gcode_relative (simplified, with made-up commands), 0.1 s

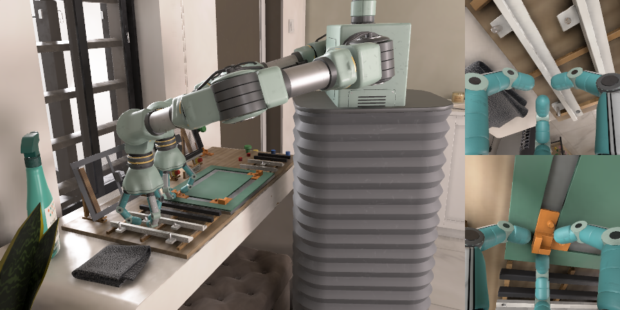R 559 73 28, -11 -5 -99, -80 60 6, 31, tips 0 -24 132, 21 12 132, -20 11 132. L 578 319 50, 0 0 -100, -36 -93 0, 23, tips 0 20 133, 17 -10 132, -17 -10 132. Base. Camera 277 1268 504, 9 -96 -28, -100 -8 -3

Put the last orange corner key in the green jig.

T1 G91 G1 X1.0 Y-0.1 Z3.5 A0.0 B0.0 C0.0 S31.7
T2 G91 G1 X0.0 Y0.0 Z0.0 A0.0 B0.0 C0.0 S23.4
